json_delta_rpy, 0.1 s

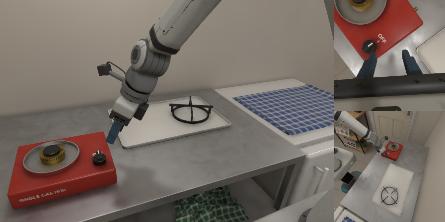R 487 312 118, 23 35 -91, 83 -56 0, 50. Camera -44 416 464, 80 -38 -47, -41 -91 3

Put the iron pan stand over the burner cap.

{"arm": {"position": {"x": 10.7, "y": -19.9, "z": 0.2}, "rotation": {"roll": -0.2, "pitch": 0.0, "yaw": -5.1}, "grip": 0.23}}
